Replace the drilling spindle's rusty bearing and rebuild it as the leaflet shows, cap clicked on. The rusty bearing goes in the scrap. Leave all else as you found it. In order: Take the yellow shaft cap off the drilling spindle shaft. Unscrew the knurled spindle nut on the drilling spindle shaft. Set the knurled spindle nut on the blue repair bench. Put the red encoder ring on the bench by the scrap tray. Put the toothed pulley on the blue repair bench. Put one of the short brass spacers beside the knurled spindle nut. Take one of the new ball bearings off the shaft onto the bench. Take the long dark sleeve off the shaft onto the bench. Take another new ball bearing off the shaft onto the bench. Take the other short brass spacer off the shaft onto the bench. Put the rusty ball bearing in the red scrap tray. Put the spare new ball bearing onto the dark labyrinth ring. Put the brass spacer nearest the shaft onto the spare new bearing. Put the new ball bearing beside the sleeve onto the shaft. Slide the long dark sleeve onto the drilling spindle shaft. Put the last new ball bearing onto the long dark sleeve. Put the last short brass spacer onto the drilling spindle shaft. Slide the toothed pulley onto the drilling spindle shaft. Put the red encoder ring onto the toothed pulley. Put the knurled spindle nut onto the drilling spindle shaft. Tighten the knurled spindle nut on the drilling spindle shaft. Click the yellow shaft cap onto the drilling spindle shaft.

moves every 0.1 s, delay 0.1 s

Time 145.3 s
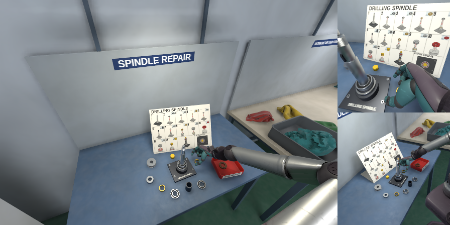C536 R540675377443582489482501598038t515510625i515583626m506544574r490540565l478539558e609581293

R515521509501506499500
R507513503501503499500
hold
R500501499500501500500
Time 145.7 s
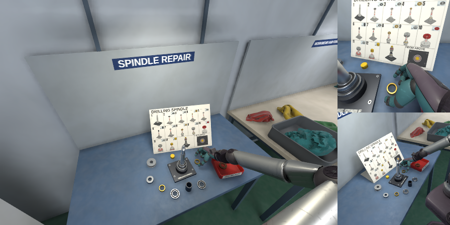C536 R546682381443582494489500599038t515510625i515583626m506543574r490540566l479539559e611588294

hold
hold
hold
R499505500t500504500i500496500
R499511500
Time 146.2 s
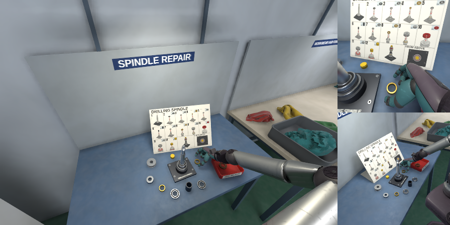C536 R546683381443582494490500599038t515510625i515583626m506543574r490540566l479539559e612588294

R499510500i500496500
R499505499t500503500i500495500
Rt500504500i500495500
Ri500494500
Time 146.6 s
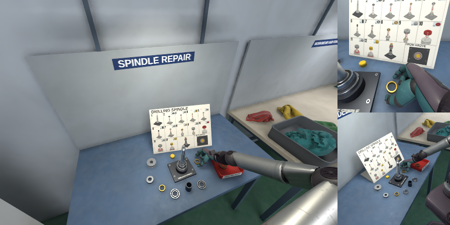C536 R545686381443582494490500599031t515514625i515578626m506543574r490540566l479539559e612591295

Rt500504500i500494500
Rt500505500i500494500
Ri500494500
Rt500505500i500493500
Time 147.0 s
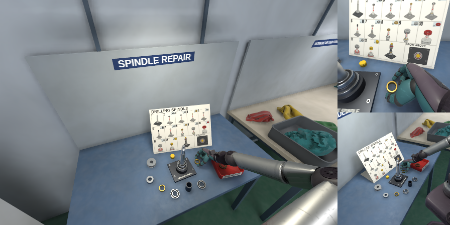C536 R545686381443582494490500599023t516519625i515572626m506543574r490540566l479539559e612591295

Rt499505500i500493500
Rt499505500i500493500
Rt499504499i500495499
Rt500510498i501489497m500500498r500500498l500500499
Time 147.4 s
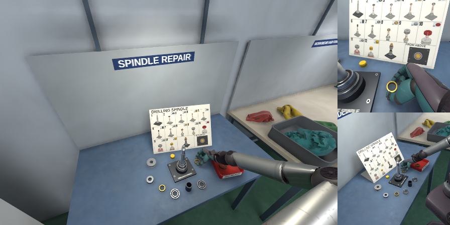C536 R545686381443582494490500599018t515522625i515567627m506543574r490540566l479539559e612591295

Rt501517496i502483494m500500497r500500497l500500497
Rt502519495i503482494m500500497
Rt501520495i503482494m500500497r500500497l501500497
R499498499t501518496i503484496m500500497r500500497l501501498
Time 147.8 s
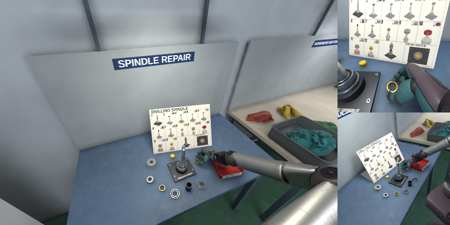C536 R545686381443582494490500599016t516523625i515565625m506544571r490540563l479539557e612591295

R499490499t500512497i501489497m500500497l501501498
R497478499t500510498i501491498m500500497r500500497l500500498
R494462497500498499500m500500497l500500498
R489450494500497500500t501510498m500500497r500501497l500500498
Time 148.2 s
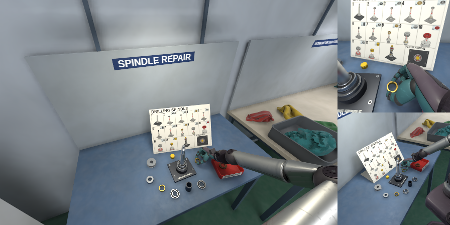C536 R545681381443582494489500599017t515523624i515566626m506544567r490540560l479540554e611588294

R485442492500496500500m500500497l500501498
R482439491500496500500
R481438491500495500500t501512498i501489497m500501498r499501499l500501499
R481438490500495500500t501513497i502487496r499501499l500501499
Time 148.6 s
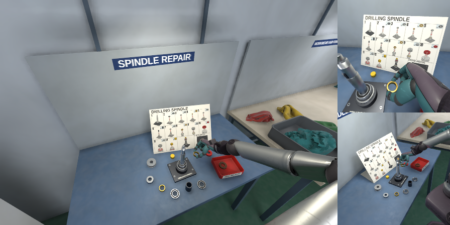C536 R541664379443582492486500599017t515523624i515566626m507544564r490541558l479541552e605572289

R480438490500495500500t501515497i502485496
R479438489500495500500t502517496i503484495r500501499
R475442488500494501500t502519496i503483495
R472448486500493501500t502520495i503482494r500501499
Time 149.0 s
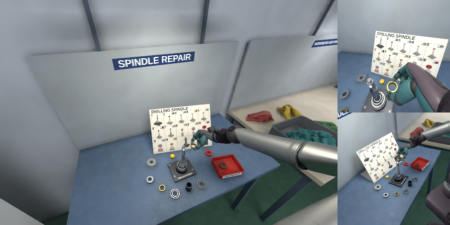C536 R533639375445582488479500598017t515523624i515565626m507545563r490542557l478542551e596558282

R468464484500492501500
R469481484500492500500
R476499488499494500500
R486509493500496500500t501513497i501487496
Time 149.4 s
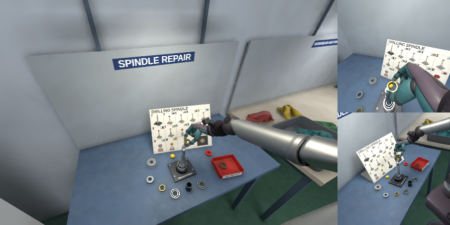C536 R522627369446582483470500595016t516523624i516565626m507545563r490543556l478542551e589551277

R494509496500498501500t501509498i501491498
R498505498i501491498
R500501498
hold
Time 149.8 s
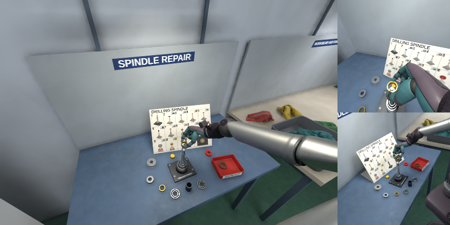C536 R519630368446582481468500595017t516523624i515566626m507545563r490543556l478542551e590552279

hold
R500509499
R499519499
R499530499
R499536499
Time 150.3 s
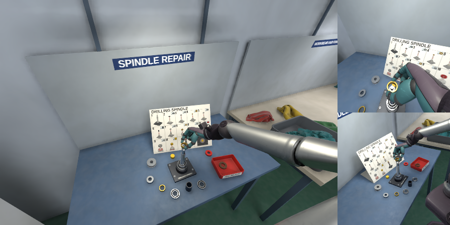C536 R519633368446582481468500595017t516523624i515566626m507545563r490543556l478542551e591553280

R500540499
R500541499
R500541499t500511498i501488497
R500541499t500509498i501490497
